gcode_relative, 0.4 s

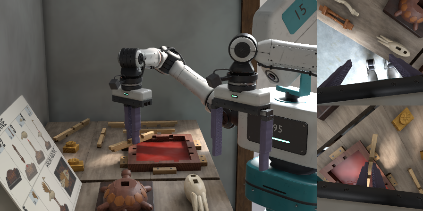R 359 -382 855, -2 0 -100, 11 -99 0, 13. L 429 98 936, 0 0 -100, 0 -100 0, 128. Base. Camera 1332 816 1342, -65 -72 -24, -74 67 -1

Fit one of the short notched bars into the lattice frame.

T1 G91 G1 X-47.2 Y38.6 Z-2.7 A-0.3 B1.0 C-29.0 S0.0
